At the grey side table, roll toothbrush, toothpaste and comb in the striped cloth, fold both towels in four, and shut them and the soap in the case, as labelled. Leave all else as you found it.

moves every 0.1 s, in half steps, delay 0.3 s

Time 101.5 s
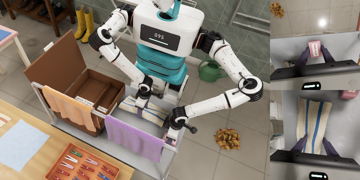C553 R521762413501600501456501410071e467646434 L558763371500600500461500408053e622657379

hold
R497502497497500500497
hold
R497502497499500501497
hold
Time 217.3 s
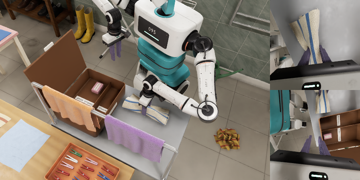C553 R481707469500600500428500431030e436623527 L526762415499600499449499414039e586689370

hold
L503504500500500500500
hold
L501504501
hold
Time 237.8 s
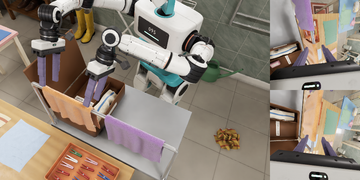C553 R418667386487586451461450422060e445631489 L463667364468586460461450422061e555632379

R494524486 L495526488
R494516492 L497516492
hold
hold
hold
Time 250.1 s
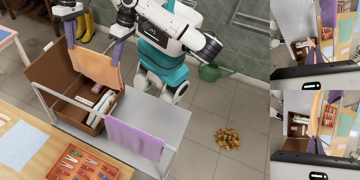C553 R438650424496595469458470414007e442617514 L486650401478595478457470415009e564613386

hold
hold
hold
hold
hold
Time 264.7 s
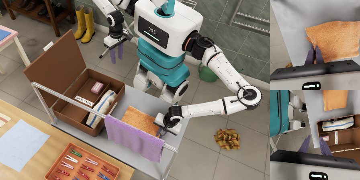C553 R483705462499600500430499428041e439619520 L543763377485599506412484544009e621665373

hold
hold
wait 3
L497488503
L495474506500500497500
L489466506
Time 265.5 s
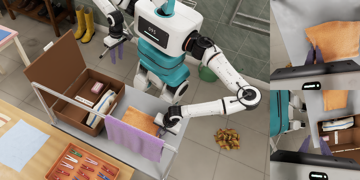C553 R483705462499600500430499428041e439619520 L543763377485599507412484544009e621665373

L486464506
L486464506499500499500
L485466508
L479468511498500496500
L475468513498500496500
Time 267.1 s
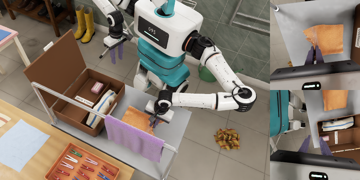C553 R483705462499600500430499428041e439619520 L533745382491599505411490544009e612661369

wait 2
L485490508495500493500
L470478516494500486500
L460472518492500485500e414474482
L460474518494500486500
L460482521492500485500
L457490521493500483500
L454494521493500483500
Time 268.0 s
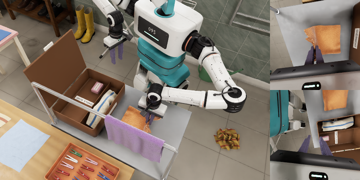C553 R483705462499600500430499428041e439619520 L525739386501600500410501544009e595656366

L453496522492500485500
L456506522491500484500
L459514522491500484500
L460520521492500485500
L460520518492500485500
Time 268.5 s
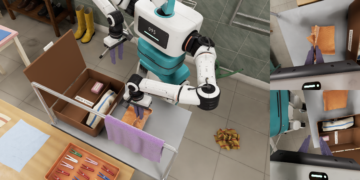C553 R483705462499600500430499428041e439619520 L513738392517598492412518544008e569654368

L463526518491500484500
L468532517491500484500
L471536514492500485500
L472534513494500486500
L482520508495502490500
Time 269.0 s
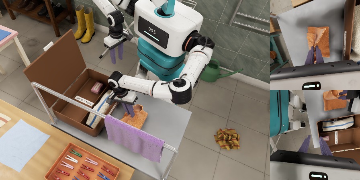C553 R483705462499600500430499428041e439619520 L503745397532593484416536541008e546659377

hold
L500500500499500501500
hold
hold
R500500500
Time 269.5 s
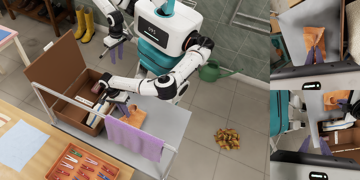C553 R483705462499600500430499428041e439619520 L499750399538590481419543540008e538663383

hold
L499502501500500497500
L495514503498500496500
L490526505497500492500
L486530506495500490500
L486526506495500493500
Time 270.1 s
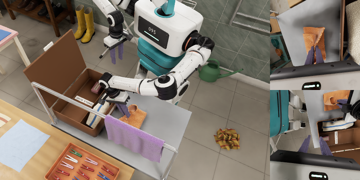C553 R483705462499600500430499428041e439619520 L499751399539590481419544540008e537664384

L492516503
hold
hold
hold
hold
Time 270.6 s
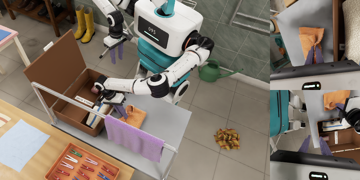C553 R483705462499600500430499428041e439619520 L496756401544587479422549539008e531668389

L514482494501496501500
L528466487502492504500
L533460484503492505500
L530466487503492503500
L515494492498490496500
L499522501495490488500
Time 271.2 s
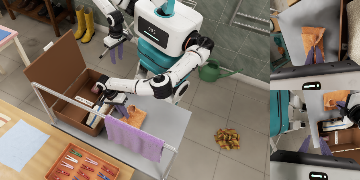C553 R483705462499600500430499428041e439619520 L500752399542589481419546536008e538664383

L488538508495494485500
L482538508497498489500
L488524505497500495500
hold
L500500500
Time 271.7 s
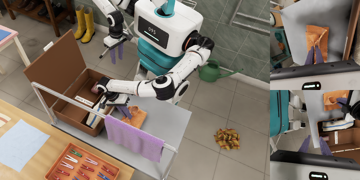C553 R483705462499600500430500428041e439619520 L501754398549585482420552530008e533669388

hold
hold
L496500502500500503500
L495502503502502504508
L495502503503502505500
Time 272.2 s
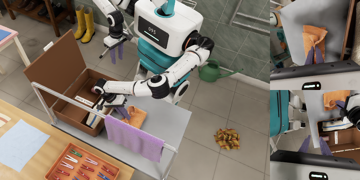C553 R483705462499600500430499428041e439619520 L500756399550585482421553529008e532669389

L495502503503500505516
L496502502502500507500
L493502502502502507517
L488500505503504511500e508486491
L484500509507504517500
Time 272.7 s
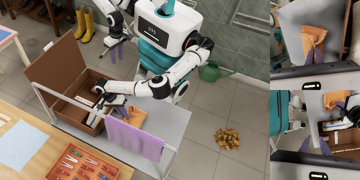C553 R483705462499600500430499428041e439619520 L499757400546587483419549531015e533669387

L481500510510504519500
L479498508510504519500
L481498510508504521500
L481496510508504521505
L488484508507504517500
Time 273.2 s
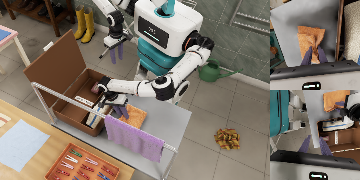C553 R483705462499600500430499428041e439619520 L495757401533593486414536537025e538666383

L495470503506504514509
L497460500508506512500
L497462500506506511500
L500478500
L500492500501500501500
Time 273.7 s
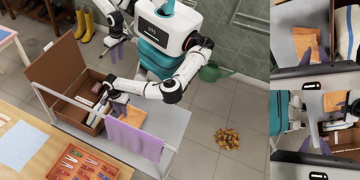C553 R483705462500600500430500428041e439619520 L491752403517598492411519542034e546662377

hold
hold
hold
hold
L523498489505500510507
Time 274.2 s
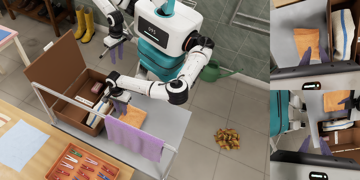C553 R483705462499600500430500428041e439619520 L491748403513599494411514544034e548660376

L550496477510500519514
L559492473511500523500
L558494474511500523517
L553506477511500521500
L550520480510500519503
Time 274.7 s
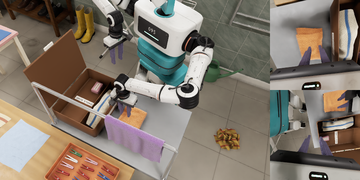C553 R483705462499600500430499428041e439619520 L500747399501600499410501544048e564660368

L550526480509500516500
L547528480508500515500
L530538487506500511500
L514546494503500505500
L503540497500500503500e503508500
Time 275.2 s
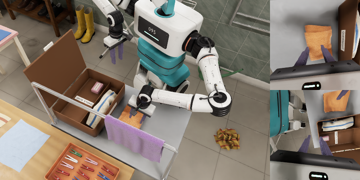C553 R483705462500600500430500428041e439619520 L513751393483598508412481544054e594664365

L501526499e494504500
L499518499
L500516500
L500512500
hold
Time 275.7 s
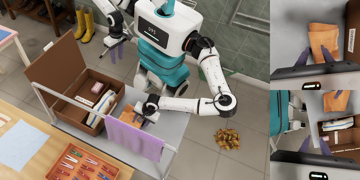C553 R483705462499600500430499428041e439619520 L515760392480597510413477543054e596667366

hold
hold
hold
L500502500
hold
L499504501
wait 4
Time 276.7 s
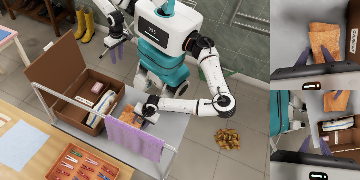C553 R483705462499600500430499428041e439619520 L515762392480598509413478543054e595668366

L499502501501500501494
L496504502
L495504503501500501488
L495504503501500501500
L499502501501500501491
L499502501
L499504501501498501495
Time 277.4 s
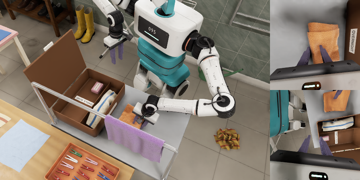C553 R483705462499600500430499428041e439619520 L514762393479597510413476543042e595669366

L497506503
L499506501501500501493
L497504500
L499506501500500500492
L499506501500500500500
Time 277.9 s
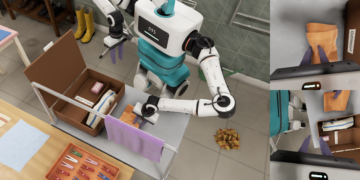C553 R483705462499600500430499428041e439619520 L513762393476596512413474543024e596669366

L500506503501500501493
L500506503
L500508503500500500493
L499508504
L499508504503500500494
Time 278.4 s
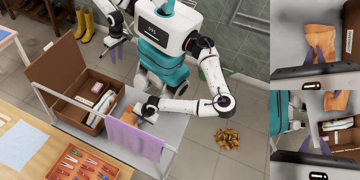C553 R483705462499600500430499428041e439619520 L512762394474596512414472542015e596669366

L499506504503500500494
L499506504503500500494
hold
hold
L503506503
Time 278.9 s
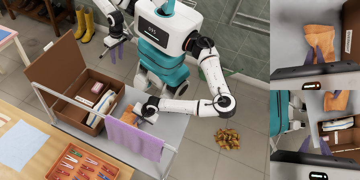C553 R483705462499600500430499428041e439619520 L511761394473596513414470542012e596669366

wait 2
L499494504
L497482506
L497476506499502499500
L495472506499502499500
L489462506498500496500
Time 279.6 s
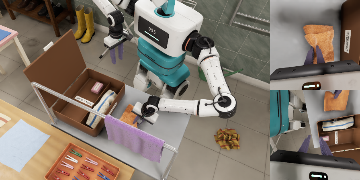C553 R483705462499600500430500428041e439619520 L511760394474596513414471542012e596669366

L482452508498500493500
L481448510497500492500
L482450508497500492500
L482452508495500493500
L482456508495500493500
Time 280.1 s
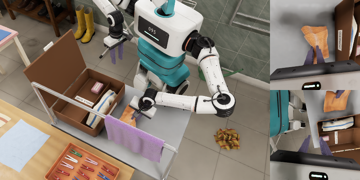C553 R483705462499600500430499428041e439619520 L508749396478597511413475543012e591664365

L482458508497500492500
L482458505497500492500
L482458505497500492500e465470503
L483462507495500493500
L490476505
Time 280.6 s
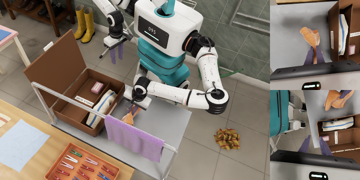C553 R483705462499600500430499428041e439619520 L503736398485599508412483544012e582658365

hold
L500500500
hold
hold
hold
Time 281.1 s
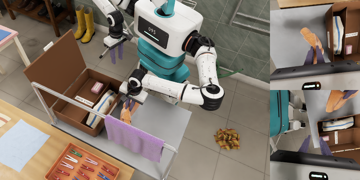C553 R483705462499600500430499428041e439619520 L501731399488599506411486544012e577654366

hold
hold
hold
hold
hold
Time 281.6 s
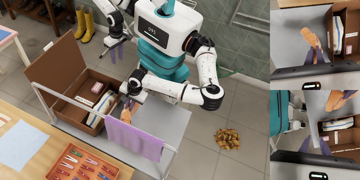C553 R483705462499600500430499428041e439619520 L500731399487599506411486544012e577654366

hold
hold
hold
hold
hold
